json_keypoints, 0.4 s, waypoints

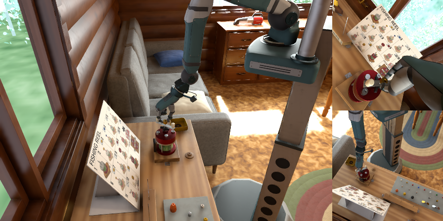R 420 335 187, 4 -4 -100, 70 71 0, 6, tips 15 32 124, 16 61 125, 7 45 63. Base. Camera -72 1126 839, 44 -72 -54, -86 -51 -1
{"arm": {"points": [414.9, 339.7, 307.2, 410.6, 326.3, 187.3, 428.6, 344.7, 187.4], "thumb": [15.2, 31.9, 123.8], "index": [15.6, 60.7, 124.8], "middle": [6.9, 44.6, 63.1]}, "base": [0.0, 0.0, 0.000]}

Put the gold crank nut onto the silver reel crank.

{"arm": {"points": [414.5, 340.0, 304.3, 412.2, 328.6, 184.5, 426.2, 342.9, 184.5], "thumb": [16.1, 43.0, 120.7], "index": [16.8, 49.7, 121.0], "middle": [6.9, 44.6, 63.0]}}
